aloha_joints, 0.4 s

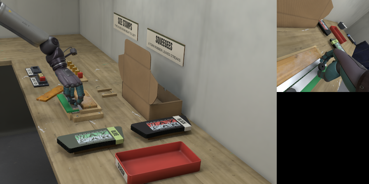R joints 24 40 34 96 -76 46 98, 618 -67 63, -1 0 -100, 71 -70 0, 29, tips 15 25 124, 24 69 126, 6 69 125, -10 41 61, -22 40 55. Torso joints 605. Base. Camera 676 -1388 631, 14 92 -37, 99 -13 4
[0.422, 0.705, 0.587, 1.672, -1.323, 0.811, 1.706, 0.30, 0.015, 0.025, 0.124, 0.024, 0.069, 0.126, 0.006, 0.069, 0.125, -0.010, 0.041, 0.061, -0.022, 0.040, 0.055, 0.605, 0.000, 0.000, 0.000]

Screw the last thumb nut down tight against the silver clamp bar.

[0.853, 0.818, 0.929, 1.729, -1.236, 0.424, 0.670, 0.30, 0.015, 0.025, 0.124, 0.024, 0.068, 0.126, 0.007, 0.069, 0.125, -0.010, 0.041, 0.064, -0.022, 0.040, 0.059, 0.606, 0.000, 0.000, 0.000]
